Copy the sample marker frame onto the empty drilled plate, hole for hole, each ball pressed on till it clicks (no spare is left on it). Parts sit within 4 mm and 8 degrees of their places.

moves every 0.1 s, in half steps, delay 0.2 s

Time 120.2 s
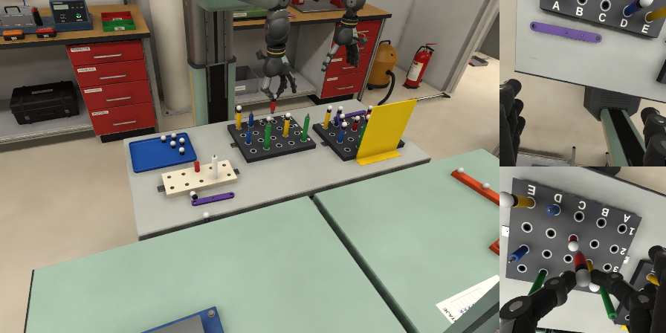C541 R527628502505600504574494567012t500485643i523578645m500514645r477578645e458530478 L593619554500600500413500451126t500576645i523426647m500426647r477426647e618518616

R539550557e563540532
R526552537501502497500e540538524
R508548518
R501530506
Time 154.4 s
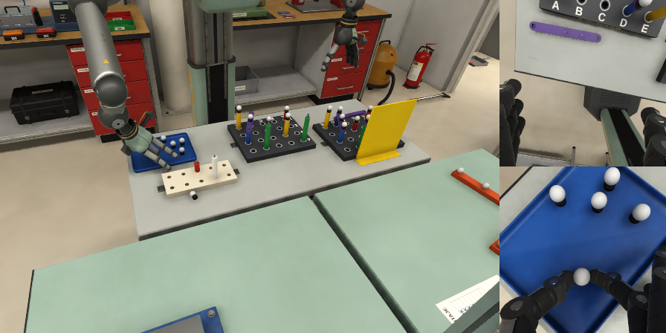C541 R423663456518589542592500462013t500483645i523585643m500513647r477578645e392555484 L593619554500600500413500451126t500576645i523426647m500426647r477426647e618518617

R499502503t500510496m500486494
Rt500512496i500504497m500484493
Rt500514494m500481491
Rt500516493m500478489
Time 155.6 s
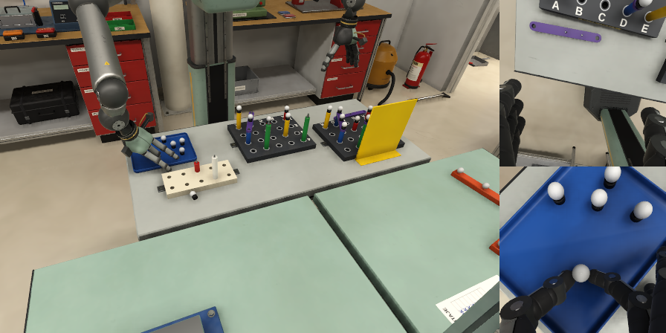C541 R423664456518589542592499462013t500483645i523585643m500513646r477578645e392555484 L593619554500600500413500451126t500576645i523426647m500426647r477426647e618518617

Rt500492500i500508495m500509500r500509496
Rt500490500i500514490m500512500r500515491
R499496503t500491500i500511492m500511501r500517489
R499492503t500495500i500513490r500514490
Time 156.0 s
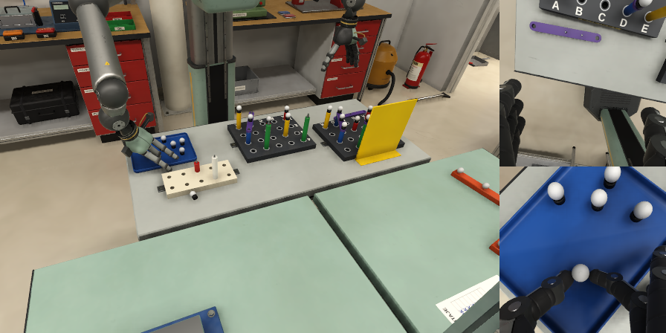C541 R423664456518589542592500462019t500480645i523584643m500516646r477582644e392555484 L593619554500600500413500451126t500576645i523426647m500426647r477426647e618518617

R499488503r500510492
R500484504r500505495
R499482503i500506495r500504496
R499484503r500504496
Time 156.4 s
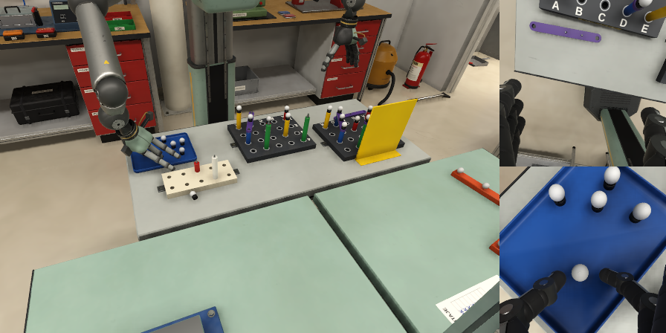C541 R423663456518589542592500462037t500472645i523596635m500526647r477599633e392555484 L593619554500600500413500451126t500576645i523426647m500426647r477426647e618518617

R501484502495500503500i500502498r500504496
R502482504486498504500
R502480504478498506500
R501482506472498506500i500502498r500506494
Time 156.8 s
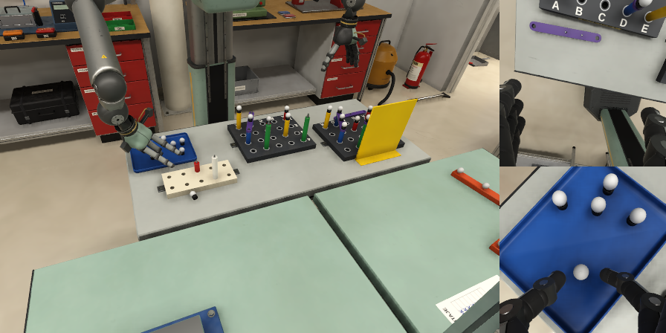C541 R423660456517590540592500462037t500472645i523602630m500527647r477598633e389553485 L593619554500600500413500451126t500576645i523426647m500426647r477426647e618518617

R501482506470496507500i500503497
R503482505469496505500
R503486507471496505500r500504496
R502490508472496506500
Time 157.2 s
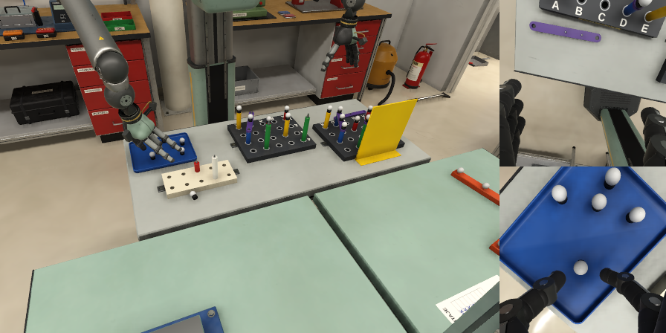C541 R423656457511597523594497465037t500472645i523600631m500527647r477599633e378548492 L593619554500600500413500451126t500576645i523426647m500426647r477426647e618518617

R501500506476496505500
R501508506481498502500
R500506504489500501500
Rr500504496
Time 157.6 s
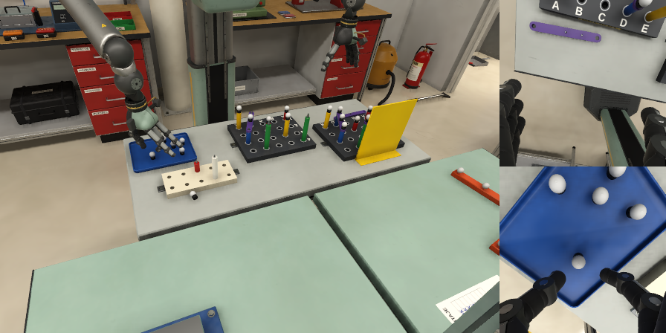C541 R423655457507600503595494469037t500472645i523600631m500527647r477599633e370545498 L593619554500600500413500451126t500576645i523426647m500426647r477426647e618518617

hold
hold
R497520508t500504500i500502498m500496500
R497540512t500508500m500492500
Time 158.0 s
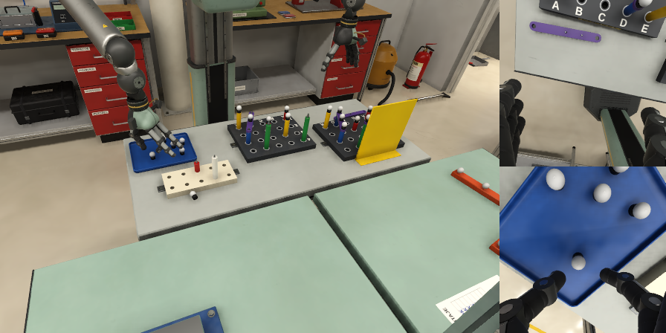C541 R424656458507600498595493469037t500472645i523600631m500527647r477598633e369545499 L593619554500600500413500451126t500576645i523426647m500426647r477426647e618518617

R498534510t500511500m500489500
R500514504t500506500m500495500
Rt500511496i500502498m500484494r500503497
Rt500502500i500503497m500498500r500505496
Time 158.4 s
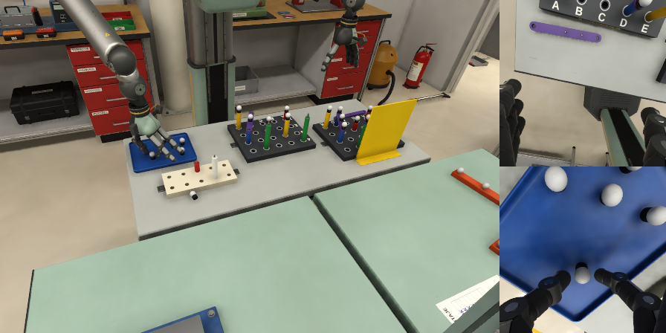C541 R423662459507600498595493469022t500479645i523600632m500519647r477598633e370547498 L593619554500600500413500451126t500576645i523426647m500426647r477426647e618518617

hold
Rt500514495i500502498m500481492r500503497
Rt500527486i500499501m500461475r500498501
R501496502t500533480i500496503m500454465r500494505
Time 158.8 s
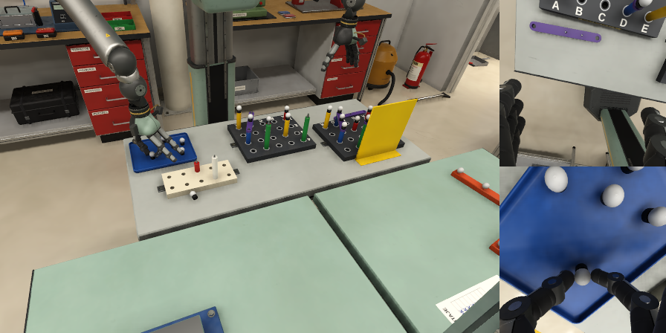C541 R423663459507600498595493469017t500482645i523599632m500516647r477600631e370547498 L593619554500600500413500451126t500576645i523426647m500426647r477426647e618518617

R503484503t500530483i500494504m500458470r500494505
R511472504500498500500t500529484i500494505m500458472r500496503
R531466510500490500500i500493504r500496503
R554462517500482500500t500528485i500493504
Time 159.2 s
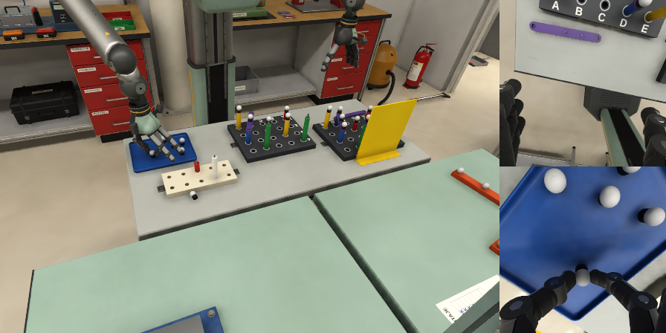C541 R424661459507600498595493469012t500485644i523594636m500514645r477593637e370547498 L593619554500600500413500451126t500576645i523426647m500426647r477426647e618518617

R572464522501474502500i500493504r500497502e534496469
R579468523501468502500i500493504m500459472
R581472522500466500500i500493504
R583474523500464500500
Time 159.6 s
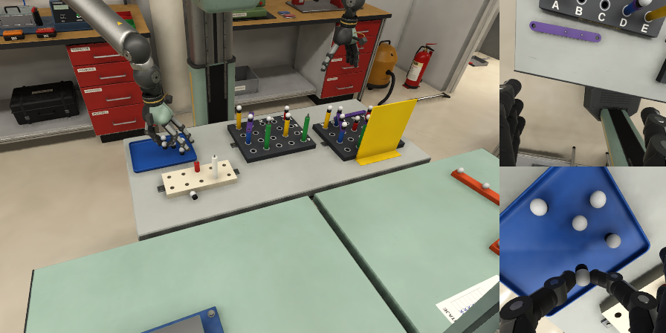C541 R436653462506600499599494484012t500484644i523586641m500514645r477589640e373546495 L593619554500600500413500451126t500576645i523426647m500426647r477426647e618518617

R582476524500466500500
R582476524500466500500i500497501m500459473r500499501
R582476524500466500500e565498463
R584478525500464500500e569494464
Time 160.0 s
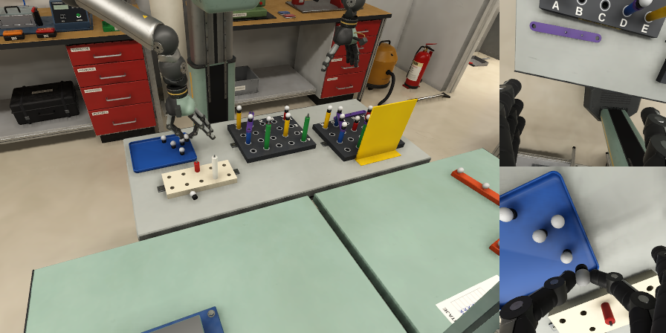C541 R454648467506600501599494510012t500484644i523580644m500514645r477589640e383547488 L593619554500600500413500451126t500576645i523426647m500426647r477426647e618518617

R584478525500464500500i500499500r500500499
R582478524502466499500
R583478523502466499500
R582478524500464500500
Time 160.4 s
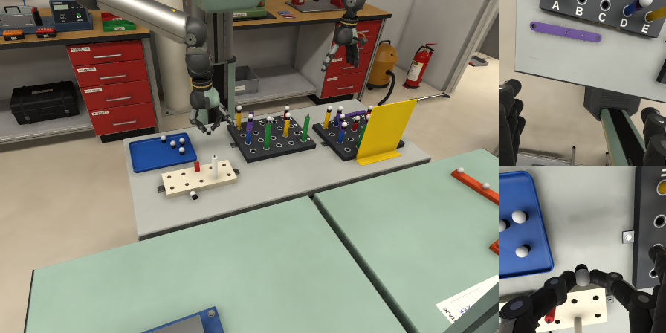C541 R472643471506600502593494536012t500484644i523578645m500514645r477586642e398546480 L593619554500600500413500451126t500576645i523426647m500426647r477426647e618518617

R582478526499464498500e589480478
R580482525499466498500e591468482
R574486521500466500500
R561490518500468500500
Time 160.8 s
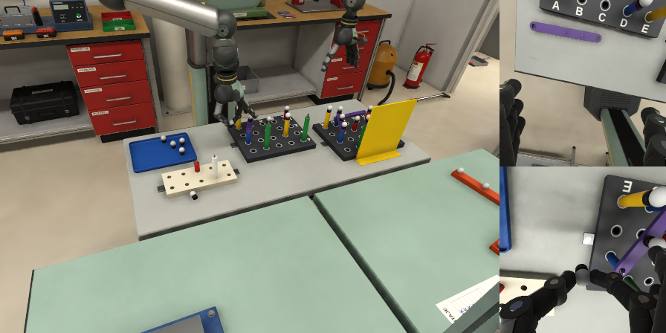C541 R490639476505600504580493560012t500484644i523577645m500514645r477584643e415544475 L593619554500600500413500451126t500576645i523426647m500426647r477426647e618518617

R543496513499472498500
R525502506499478498500
R508502503500488500500
R499500503500496500500
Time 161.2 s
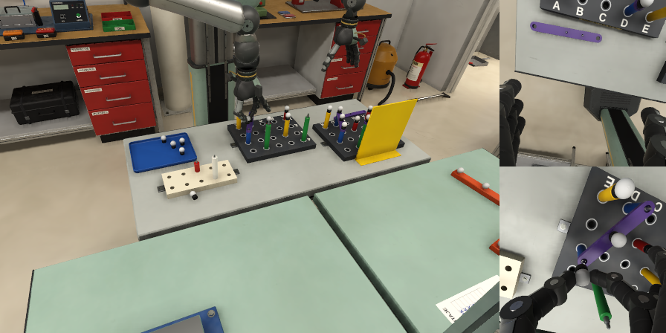C541 R502638479504600505564494576012t500484644i523577645m500514645r477584643e430541473 L593620554500600500413500451126t500576645i523426647m500426647r477426647e618518617

hold
hold
hold
hold
hold
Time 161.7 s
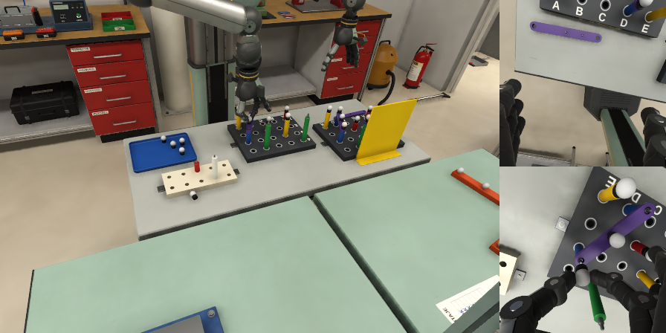C541 R503638479504600505562494579012t500484644i523577645m500514645r477584643e432541473 L593619554500600500413500451126t500576645i523426647m500426647r477426647e618518617

R496500500
hold
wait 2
R499510503
R500520504
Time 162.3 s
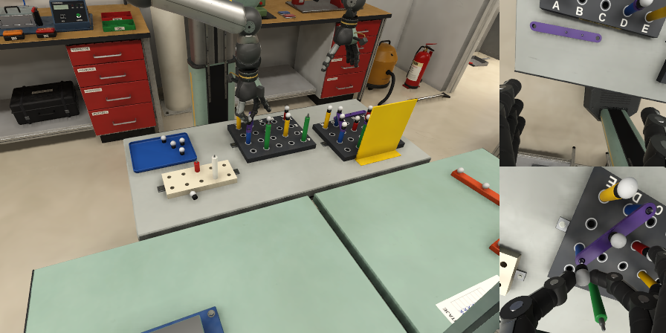C541 R503638479504600505562494579012t500484644i523577645m500514645r477584643e431542473 L593619554500600500413500451126t500576645i523426647m500426647r477426647e618518617

R499520503
R498516501
R498514501
R498514501
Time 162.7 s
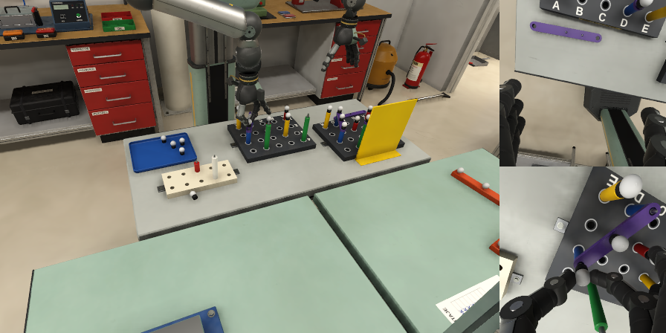C541 R503642480504600505561494579012t500484644i523577645m500514645r477584643e432544474 L593619554500600500413500451126t500576645i523426647m500426647r477426647e618518617

R498508501
hold
R496502502
hold
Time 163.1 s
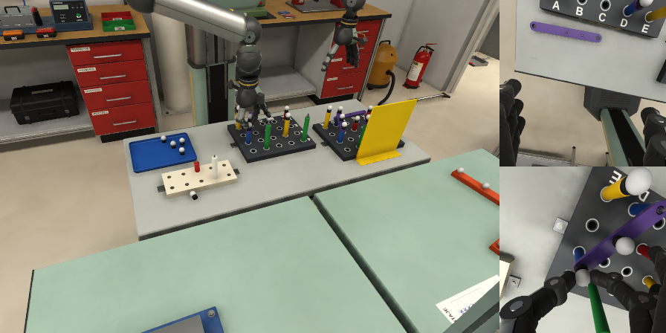C541 R503644479504600505562494579012t500484644i523577645m500514645r477584643e433545474 L593619554500600500413500451126t500576645i523426647m500426647r477426647e618518617

R496504502
R496510502
R496518502
R496524502
R496528502
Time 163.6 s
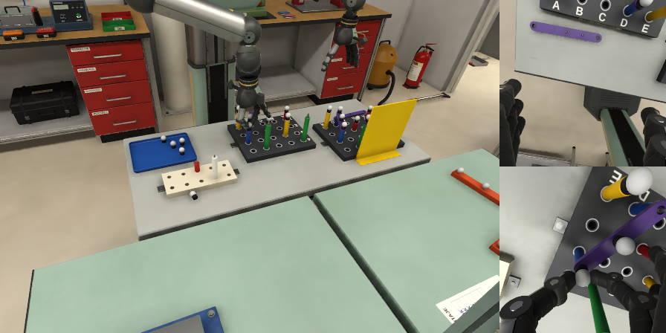C541 R503644479504600505562493579012t500485644i523577645m500514645r477584643e433545474 L593619554500600500413500451126t500576645i523426647m500426647r477426647e618518617

Rt500528484m500457471
R495524503t500529483m500455469
R496498502
R494486505
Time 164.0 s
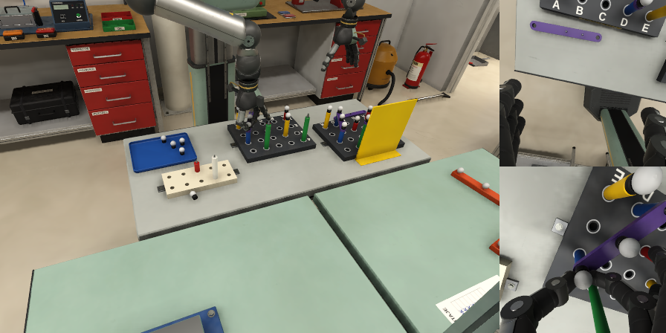C541 R504647479504600505562493579007t500487642i523577645m500512644r477584643e433547474 L593620554500600500413500451126t500576645i523426647m500426647r477426647e618518617

R495486504
Rt500523488i500499501m500464477r500504497
Rt500518492i500495502m500471484r500502499
Rt500512495m500479490
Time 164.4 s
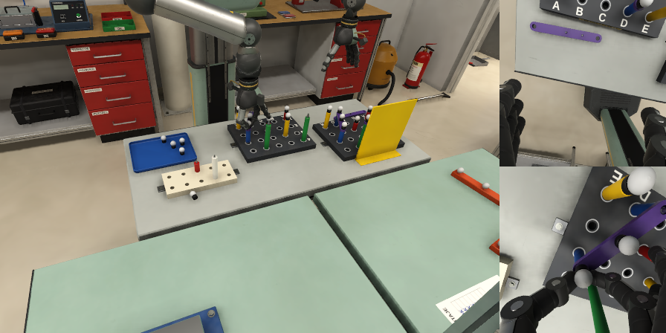C541 R503645480504600506562493579007t500487642i523577645m500512644r477584643e433546474 L593619554500600500413500451126t500576645i523426647m500426647r477426647e618518617

Rt500511496i500498501m500481491r500504498
Ri500502500m500481492
hold
Ri500502499m500482492r500503498
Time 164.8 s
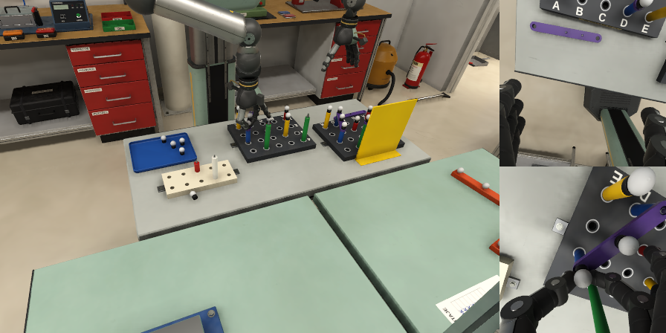C541 R503645479504600505562493579009t500486643i523574647m500512645r477585642e433546474 L593619554500600500413500451126t500576645i523426647m500426647r477426647e618518617

R500500500t500511496i500501499m500483492
R505502496t500510496m500484493
R503506497m500485493
R500506500t500509497m500485494
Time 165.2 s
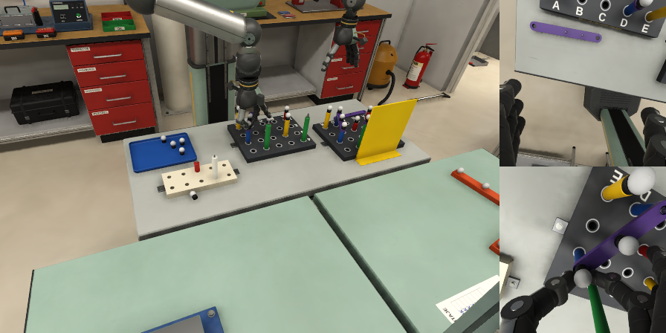C541 R504645479504600505562494579009t500486643i523576646m500512645r477586642e433546474 L593619554500600500413500451126t500576645i523426647m500426647r477426647e618518617

R498504501i500501500m500486494
Rt500511495m500483492
Rt500513494m500480490
Rt500515493m500477488
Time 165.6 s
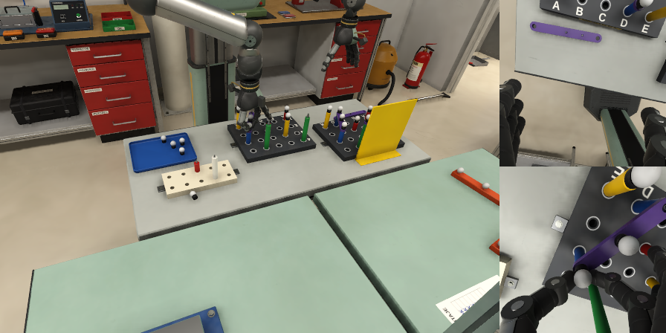C541 R504646479504600505562494579009t500486644i523578645m500512645r477586642e434546474 L593619554500600500413500451126t500576645i523426647m500426647r477426647e618518617

Rt500514494m500479490
Rt500506498m500491497r500501499
R498498501t500499500m500500501r500501500
Rm500501500
Rt500499500r500501499
Rt500499500m500500499
Rt500497500i500502499m500502500
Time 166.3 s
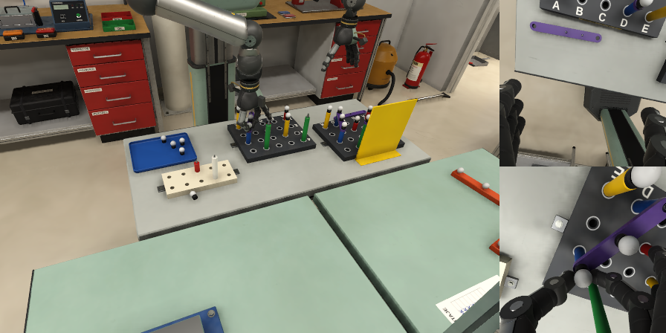C541 R504646479504600505562493579012t500484644i523578645m500514646r477585642e434546474 L593619554500600500413500451126t500576645i523426647m500426647r477426647e618518617

Rt500495500m500504500r500502499
Rt500496500m500504500
Ri500509495m500504500r500506496
R496496502t500498501i500514492r500510493
R496488502t500498501i500516490m500502501
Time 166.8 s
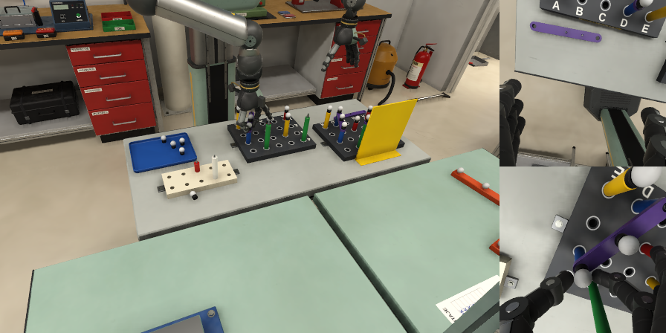C541 R504646479504600505562494579020t500480644i523579645m500518646r477587641e434547474 L593619554500600500413500451126t500576645i523426647m500426647r477426647e618518617

R498480501t500498501i500513491r500509493
R499470503i500511492r500506495
R499462503i500508494m500501500
R498470501t500499500r500504496
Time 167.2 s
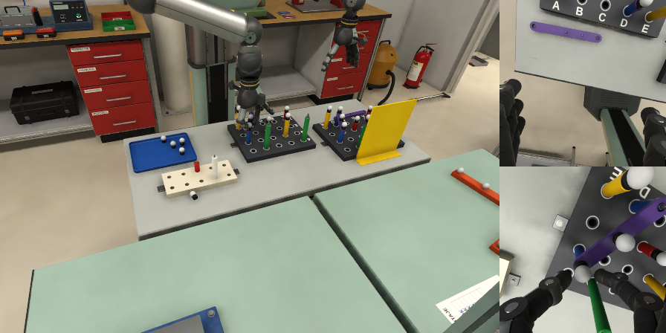C541 R504644479504600505562494579024t500478645i523596635m500520647r477597634e433545474 L593619554500600500413500451126t500576645i523426647m500426647r477426647e618518617

Rr500504496
R496498502
Rr500502498
Rt500498500m500501500
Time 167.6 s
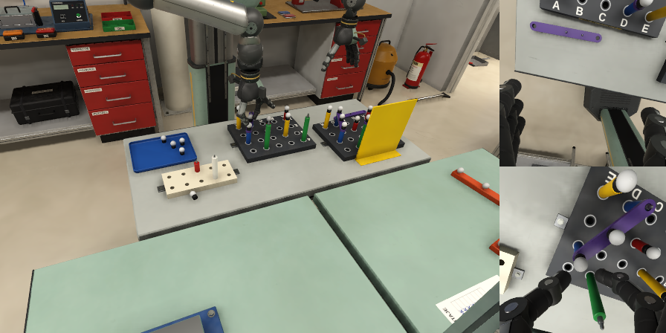C541 R504639479504600505562494579026t500478645i523602629m500521647r477598633e433543473 L593619554500600500413500451126t500576645i523426647m500426647r477426647e618518617

R491498491500492500500m500502500e502488499
R484496479500484500500r500505495e491488500
R478492471499476498500e488490499
R474492468499468498500 Le500502496
R475494465499464498500
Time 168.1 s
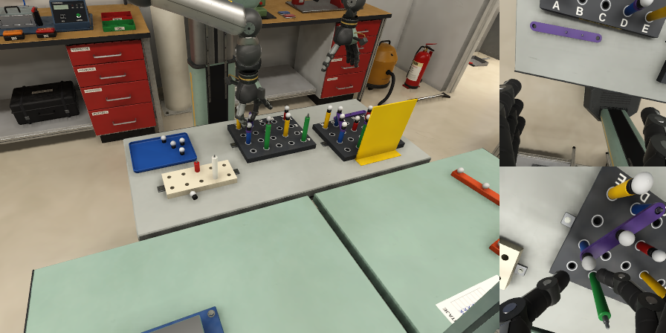C541 R502639476503600506555493583029t500476645i523602629m500523647r477597634e432541473 L593620554500600500413500451126t500576645i523426647m500426647r477426647e618518617

R474496468498466501500
R478490466498466501500
R476494467500464500500
R476494467499464498500e495480498
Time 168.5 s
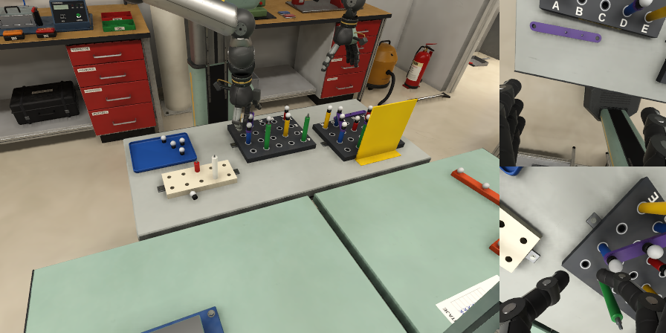C541 R497637468502600506532494595030t500476645i523602629m500523647r477598634e428539473 L593619554500600500413500451126t500576645i523426647m500426647r477426647e618518617

R476494467499466498500e497482497
R476492467497466499500
R474494468498466501500
R476494467500464500500
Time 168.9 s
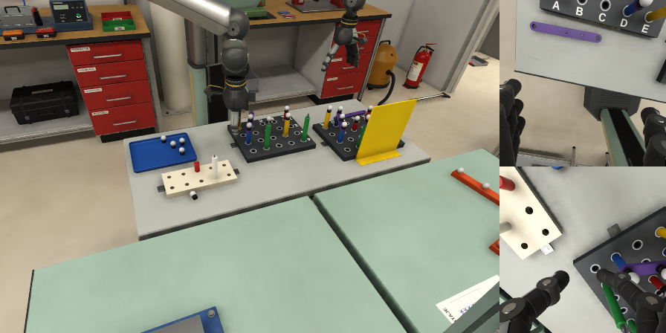C541 R492636461501600507506493600030t500476645i523602629m500523647r477598634e426535473 L593619554500600500413500451126t500576645i523426647m500426647r477426647e618518617

R476494467500464500500
R476494467500464500500
R476492467499466498500
R474492468499466498500
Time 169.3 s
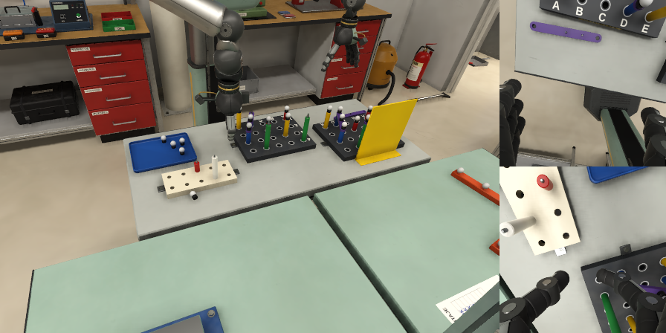C541 R487635453499600507479493597030t500476645i523602629m500523647r477598634e425533473 L593619554500600500413500451126t500576645i523426647m500426647r477426647e618518617

R474494468498466501500
R477494469498466501500
R478494466500464500500
R476494467500464500500
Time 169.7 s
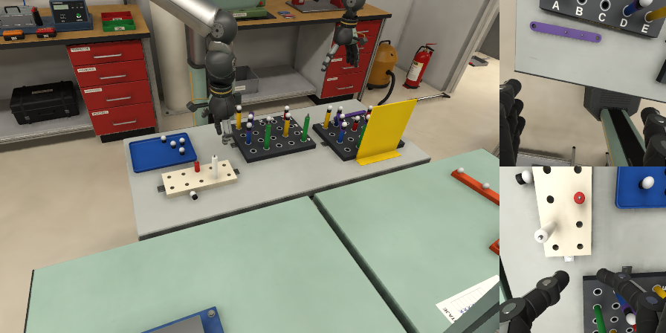C541 R482634446498600507454493589030t500476645i523602629m500523647r477598634e424531474 L593619554500600500413500451126t500576645i523426647m500426647r477426647e618518617

R477494469500466500500
R477496469500466500500
R476498467499464498500
R474500468497464499500
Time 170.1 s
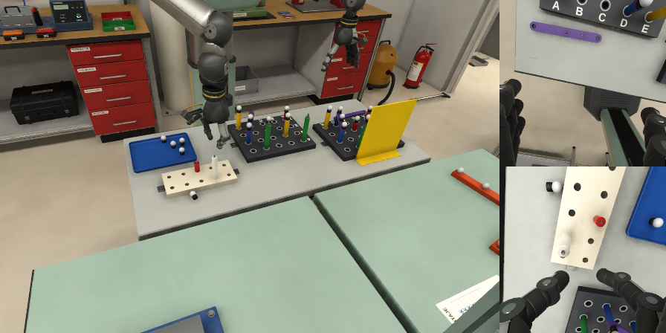C541 R477633438497600507433492574030t500476645i523602629m500523647r477598634e425529474 L593619554500600500413500451126t500576645i523426647m500426647r477426647e618518617

R474502468498466501500
R476506467500466500500
R477510469500466500500
R478512471500464500500e517520499
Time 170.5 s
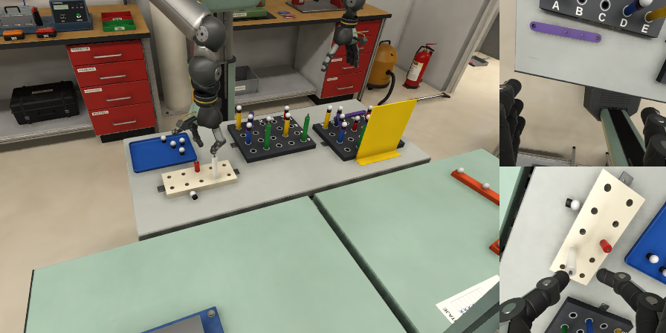C541 R472633431495600506416493553030t500476645i523602629m500523647r477598634e427528474 L593619554500600500413500451126t500576645i523426647m500426647r477426647e618518617

R478514473500464500500e520524500
R477520473498464501500e517526499
R480522476498466501500e519528498
R482528480500466500500e522534499
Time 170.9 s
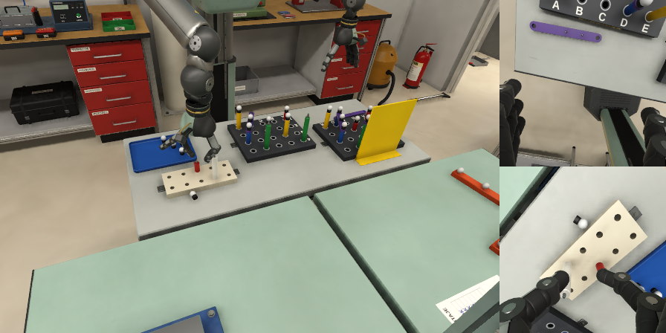C541 R468636424494600505405493529030t500476645i523602629m500523647r477598634e430531473 L593619554500600500413500451126t500576645i523426647m500426647r477426647e618518617

R484530481500466500500e522540501
R486534484498466501500e522538499
R488536488498466501500e521532503
R491536491500464500500
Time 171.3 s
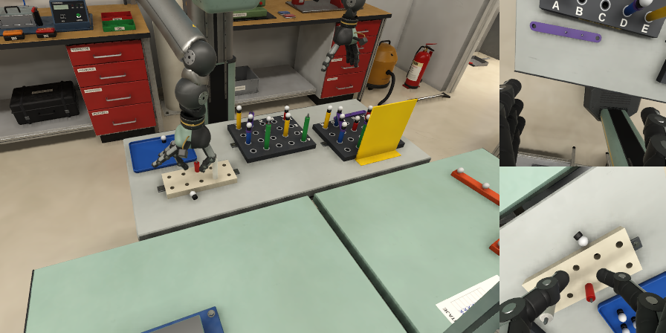C541 R464643419493600504400493503030t500476645i523602629m500523647r477598634e433538473 L593619554500600500413500451126t500576645i523426647m500426647r477426647e618518617

R493536494500464500500
R495538498500464500500
R494540501500466500500
R496534502500470500500
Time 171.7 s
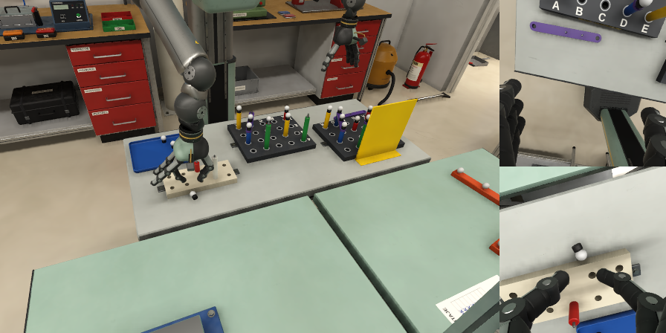C541 R463652417492600502403493476030t500476645i523602629m500523647r477598634e436543474 L593619554500600500413500451126t500576645i523426647m500426647r477426647e618518617

R498526501498476501500
R498514501498486501500
hold
hold
